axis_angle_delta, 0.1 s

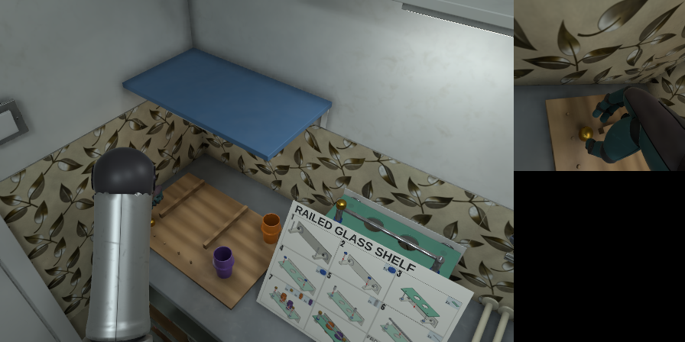R 473 453 922, 0 -1 -100, 70 71 -1, 34, tips 15 22 125, 23 72 126, 6 72 126, -10 40 66, -21 40 59. Base. Camera 24 -288 1834, 59 44 -68, 60 -80 0

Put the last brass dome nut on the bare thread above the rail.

position: -0.1 0.2 -0.6; rotation: 0.86 -0.38 0.34 0.4; thumb: 0.0 0.0 0.0; middle: 0.0 0.0 0.0; ring: 0.0 0.0 0.0; little: 0.0 0.0 0.0
base: 0.0 0.0 0.0
